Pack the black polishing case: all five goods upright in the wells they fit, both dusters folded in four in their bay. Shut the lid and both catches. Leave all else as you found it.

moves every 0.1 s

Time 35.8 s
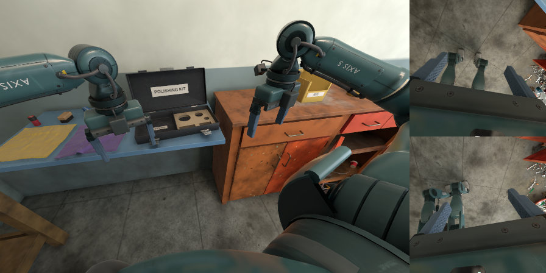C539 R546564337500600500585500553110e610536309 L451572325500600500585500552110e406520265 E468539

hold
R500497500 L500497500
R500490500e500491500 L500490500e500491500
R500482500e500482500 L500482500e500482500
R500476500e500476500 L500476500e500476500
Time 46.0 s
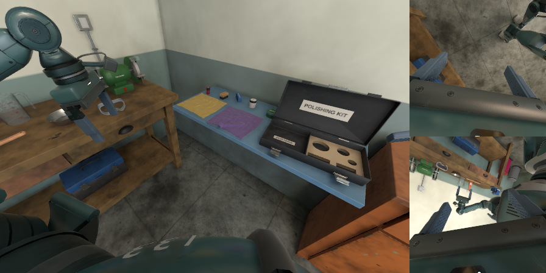C542 R570542279413540528491543410110e631538193 L435563333514599502515500401110e378539285 E520541

R497453528472524546500
R508455531469523549500
R519459534466521551500
R531467536463519553500
R541477538461518556500
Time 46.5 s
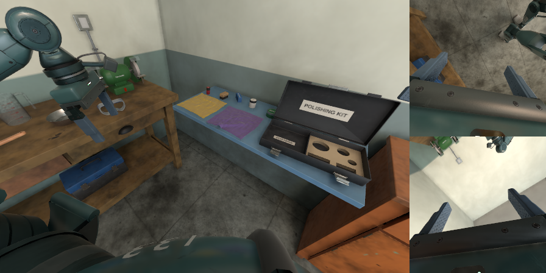C542 R576519296419485557453457423110e631540192 L435563333514599502515500401110e378539285 E520541

R549489538460517558500
R555502537459516560500
R556515536460516559500
R550524532463516554500
R540527526467516545500
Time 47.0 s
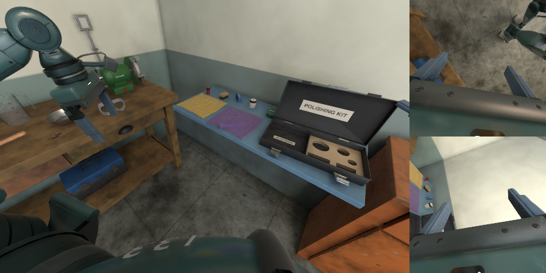C542 R603522316467479592524404487110e631541191 L435563333514599502515500401110e378539285 E520541

R528526520471516535500
R519523515473515527500
R512522510475514522500
R507522505476514518500e504492514
R503523500476514516500e504493514
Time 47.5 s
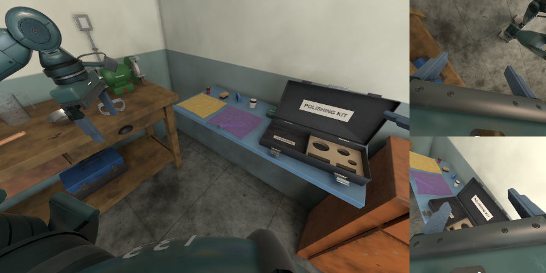C542 R613535323495517598569429516110e632536197 L435563333514599502515500401110e378539285 E520541

R499524495476513515500e503493514
R497523490477513514500e502491515
R496523485477512513500e502494512
R494523480477512512500
R494524476477513512500
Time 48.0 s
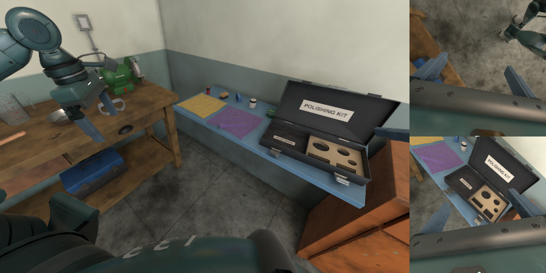C542 R611548317507557582588459522110e633533203 L435563333514599502515500401110e378539285 E520541

R493523472477513512500
R493522468477513512500
R493521465477513512500e500498507
R493518464477512511500e501501506
R493515463478511509500e501502504
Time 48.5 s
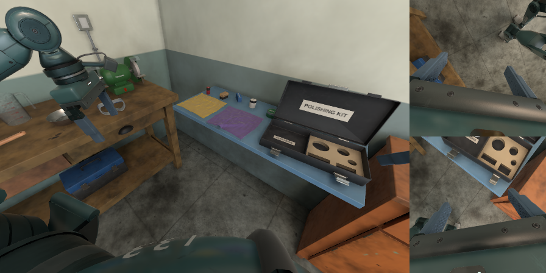C542 R607559300506587549599487511110e633532207 L435563333514599502515500401110e378539285 E520541

R493512464479510507500
R493509466481509506500
R494505469483508505500
R495503472485507504500
R496502476486506503500
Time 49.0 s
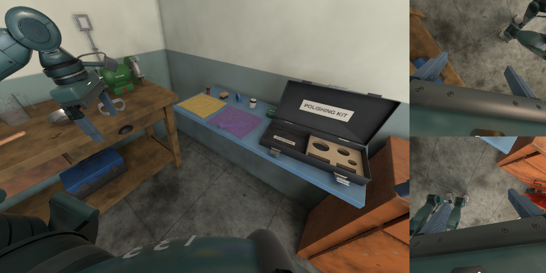C542 R604563282502598517600499497110e633531208 L435563333514599502515500401110e378539285 E520541

R496501479488504502500
R497499482491503501500
R498499486493503501500
R499499490495502501500
R500500495496501500500e501503503
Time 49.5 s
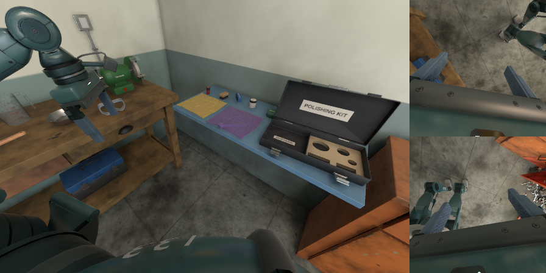C542 R602563273500600502600500491110e633531208 L435563333514599502515500401110e378539285 E520541

R500500498
hold
hold
hold
B502501497
B506505491
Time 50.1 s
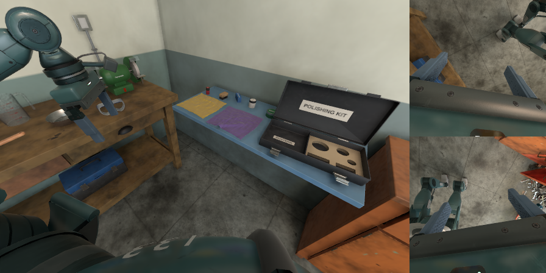C542 R602563273500600500600500491110e634532210 L435563333514599502515500401110e377539284 E520541

B511509484
B516513476
B521516469
B525519462
B530522456
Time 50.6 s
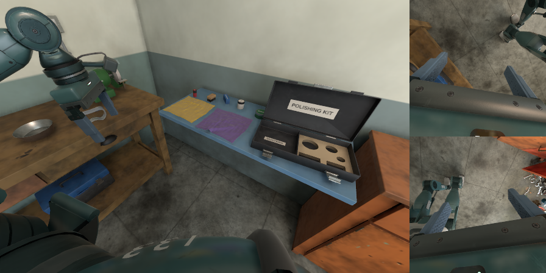C542 R602563273500600500600500491110e634532210 L435563333514599502515500401110e377539281 E520541

B534525450
B538527445
B541529440
B544532436
B546534432
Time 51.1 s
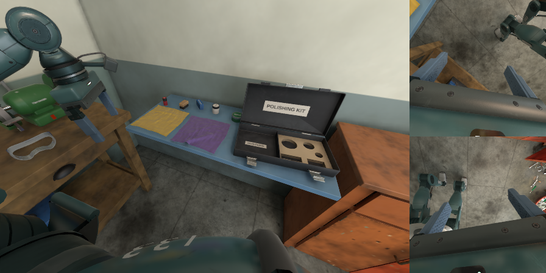C542 R602563273500600500600500491110e635532210 L435563333514599502515500401110e377539279 E520541

B548534430
B550535428
B551535426
B551536426
B551536426
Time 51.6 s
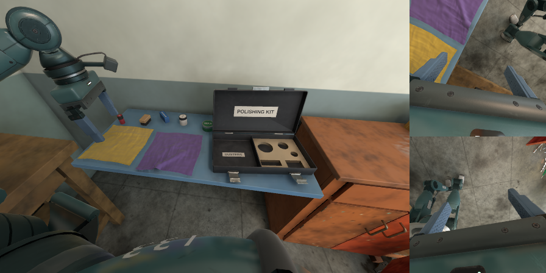C542 R602563273500600500600500491110e635532210 L435563333514599502515500401110e377539278 E520541

L500500500 B550535427
B549534429
B547533432
B544532435
B541530439
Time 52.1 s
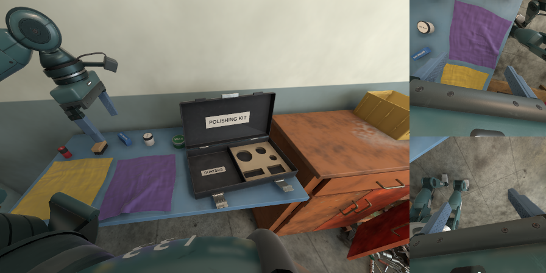C542 R602563273500600500600500491110e635532210 L435563333514599502515500401110e377539279 E520541

B538528444
B535526449
B531523454
B526520460
B522516468
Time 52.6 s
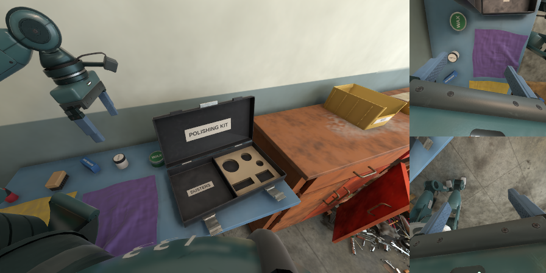C542 R602563273500600500600500491110e634532209 L435563333514599502515500401110e377539282 E520541

B517513475
B512509482
B507506489
hold
hold
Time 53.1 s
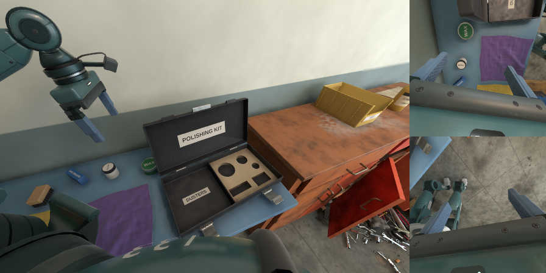C542 R602563273500600500600500491110e634532209 L435563333514599502515500401110e378539285 E520541

hold
hold
hold
L499507503500500500480
L499516505
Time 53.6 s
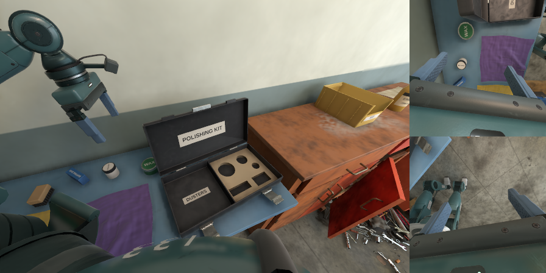C542 R602563273500600500600500491110e634532209 L434565334514599503515500401106e378539284 E520541

L498527509500499500500
L496536512
L492542514500498500500
L489543515
L489544516500499499500
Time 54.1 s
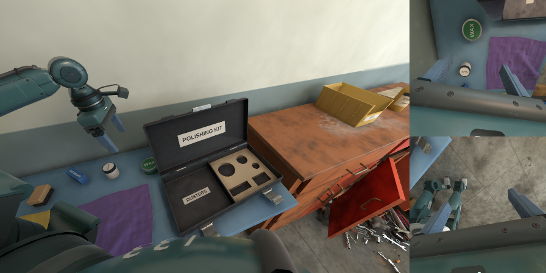C542 R602563273500600500600500491110e634532209 L431585341514599502518500402090e377540282 E520541

L493544516500498499500
L504543514500498500500
L516540512500498500500
L524536509
L524531506
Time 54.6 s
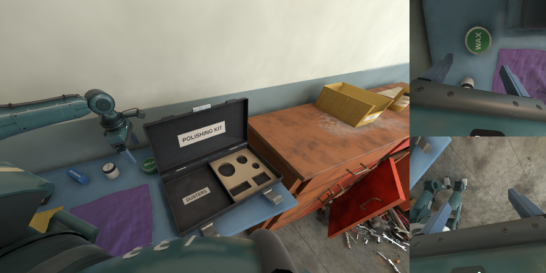C542 R602563273500600500600500491110e634532209 L437607347514599502520499402090e379541289 E520541

L517523503501499500500
L509516501
L504507500
hold
L500500500
hold
L500501500
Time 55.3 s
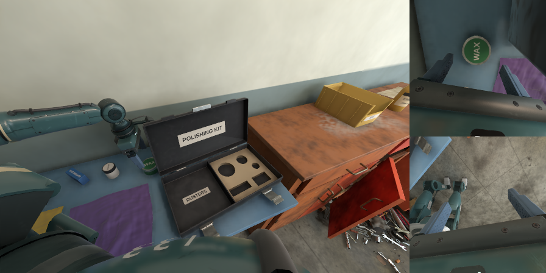C542 R602563273500600500600500491110e634532209 L440613348514599503521500402090e382543293 E520541

L502508502500504500500
L504517503499508500500
L505526504499509500500
L506530503500508500500e508503514
L505526502501505500500
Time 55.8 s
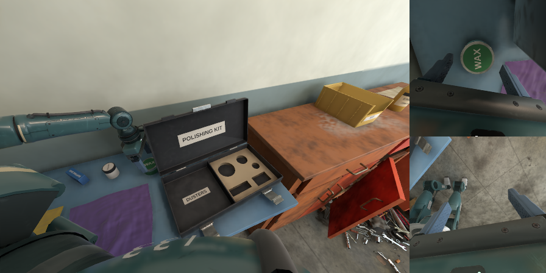C542 R602563273500600500600500491110e634532209 L442623349514599500510499400090e385544298 E520541

L503518502
L501511500
L500504500500500500500
hold
hold
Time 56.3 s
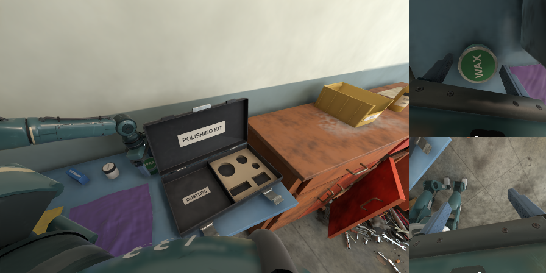C542 R602563273500600500600500491110e634532209 L443628350514599501508500400090e386545300 E520541

L500499500500500500471
hold
hold
hold
hold
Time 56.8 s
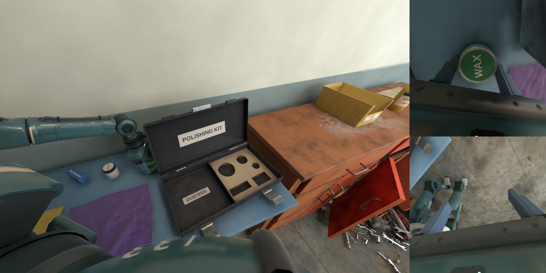C542 R602563273500600500600500491110e634532209 L443628350514599501508500400068e386545300 E520541

hold
L500499500
L498492497500500500504
L495485492
L489482478
L484483464
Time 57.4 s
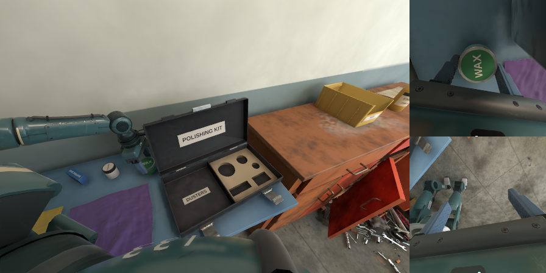C542 R602563273500600500600500491110e634532209 L441623345514599501508500400068e383544294 E520541

L485484454
L492484450
L508484453
L524483459
L538485470
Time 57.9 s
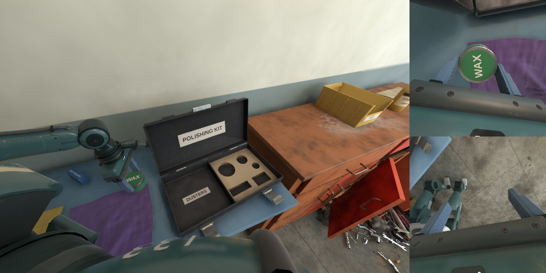C542 R602563273500600500600500491110e634532209 L441614321514599501508500400068e375541277 E520541

L547487481
L552489492
L553491500e529505557
L553493506e537502558
L553493511
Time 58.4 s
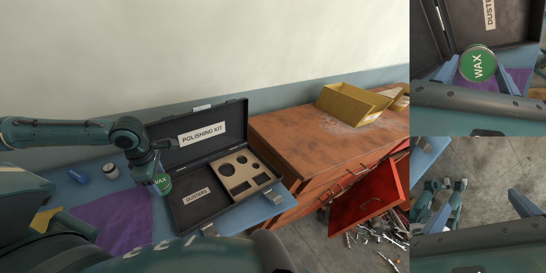C542 R602563273500600500600500491110e634532209 L468609317514599501508500400068e388543302 E520541

L552495514
L551496518
L550497521
L550498523
L549500524
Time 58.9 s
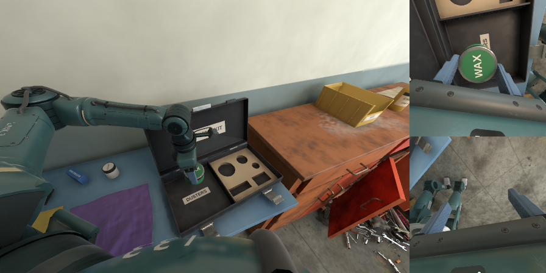C542 R602563273500600500600500491110e634532209 L495607327514599501508499400068e413544324 E520541

L548502526
L547504528e547501516
L545508528501500500500
L539517526
L530525521
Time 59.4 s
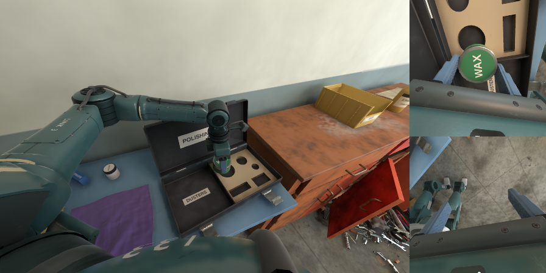C542 R602564273500600500600500491110e634532209 L520613341513599501508500400068e438548332 E520541

L517524514
L506519506
L500511501
hold
hold
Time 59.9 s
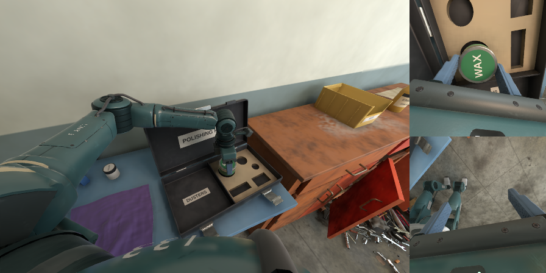C542 R602564273500600500600500491110e634532209 L524621344514599501508500400068e444552332 E520541

L499500501
hold
L499504502
L500508504
L500511503
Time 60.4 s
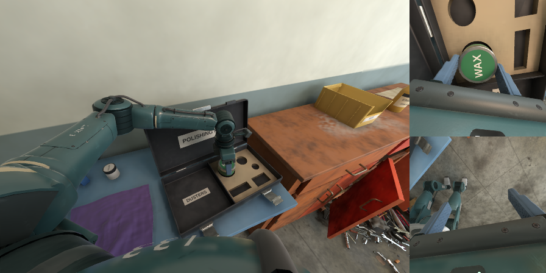C542 R602564273500600500600500491110e634532209 L524623345514599501508500400068e444553331 E520541

L500512501
L500512500
L500510500
L500505500
L500502499
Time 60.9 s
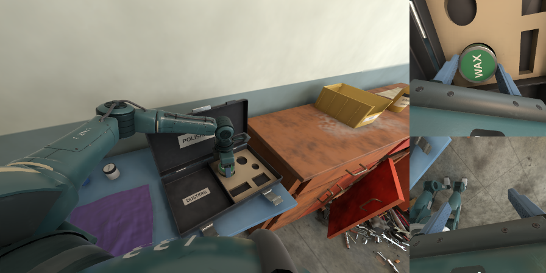C542 R602564273500600500600500491110e634532209 L524628345514599501508500400068e445556331 E520541

hold
hold
L500500500500500500519
hold
hold
hold
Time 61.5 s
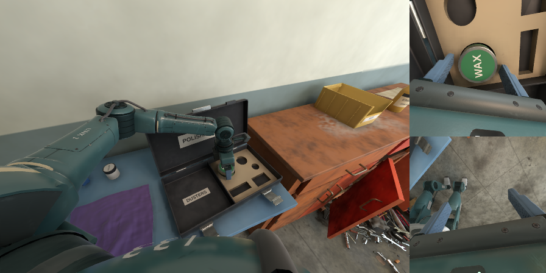C542 R602564273500600500600500491110e634532209 L524628345514599501508500400087e445556331 E520541

hold
L500499500
L500494500
L500485500
L496473498
L490461495500499500500
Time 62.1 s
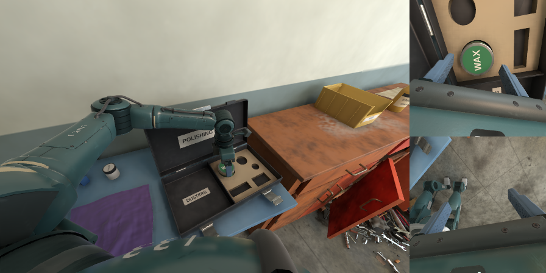C542 R602564273500600500600500491110e634532209 L523620344514599501508500400087e443553331 E520541

L481458490500498501500e478477500
L471461484e469477497
L463467480499499501500e463480494
L457474478499498502500
L454479477
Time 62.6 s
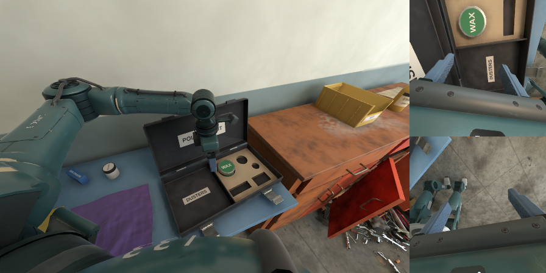C542 R602563273500600500600500491110e634532209 L505601335512599502511500401087e426542329 E520541

L452482477499498501500
L450486478499498501500
L449489479499498502500
L448492480
L448493482500498501500
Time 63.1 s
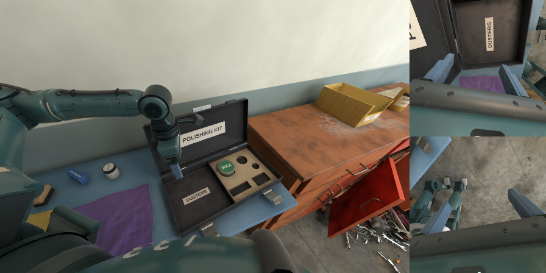C542 R602563273500600500600500491110e634532209 L478594324511599502514500401087e401540316 E520541

L446495484499498502500
L446497486499498502500
L445499489
L445501492500498501500
L445502495499498502500
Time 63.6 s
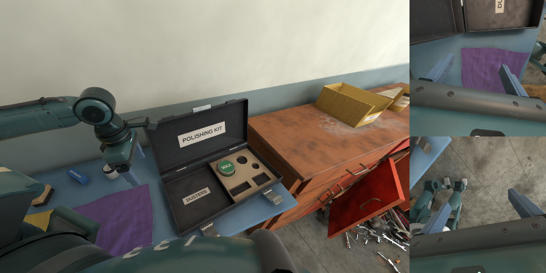C542 R602563273500600500600500491110e634532209 L449593318509600502518500402087e379540287 E520541

L445504498499498502500
L444505500500498502500
L444506501500498502500
Re500499500 L445507503500498502500e496502458
L446509504500498502500e499503464
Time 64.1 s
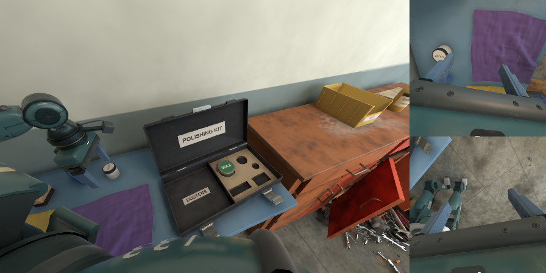C542 R602564273500600500600500491110e634532209 L420596319506600501522500402087e372541259 E520541

L446510503500498501500e501500470
L445510502499498501500e501498474
L445510501499498502500e502500480
L445510501500498502500e502501485
L445510500500498502500e501499487
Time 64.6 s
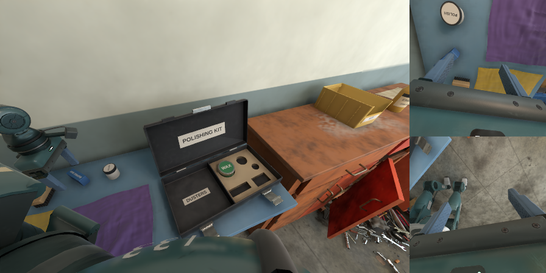C542 R602564273500600500600500491110e634532209 L390602319504600500525499403087e372541246 E520541

L445510498500498502500e502501491
L446511497500498502500
L446512497500498502500
L448514497500498502500
L451516497500497502500
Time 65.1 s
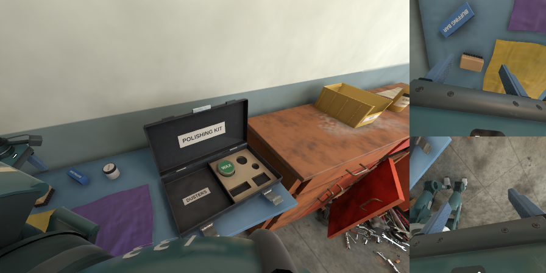C542 R602564273500600500600500491110e634532209 L362608317501600500529500404087e373541244 E520541

L462517497
L477517498500499501500e500506505
L490512499
L497506500
hold
